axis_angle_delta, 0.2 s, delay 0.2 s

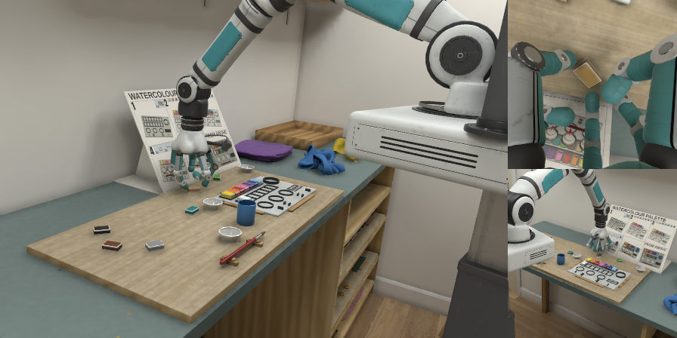R 661 120 40, 0 -1 -100, 45 89 -1, 36, tips 0 -41 147, 26 -8 108, 11 14 146, -11 15 147, -26 -8 109. Base. Camera -186 875 406, 62 -74 -27, -75 -65 9

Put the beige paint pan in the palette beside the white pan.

position: 0.1 0.0 -0.8; rotation: -0.10 -0.99 -0.12 0.2; gripper: 3.6; thumb: 0.0 0.0 0.0; index: 0.0 0.0 0.0; middle: -0.1 0.0 0.0; ring: 0.0 0.0 0.0; little: 0.0 0.0 0.0
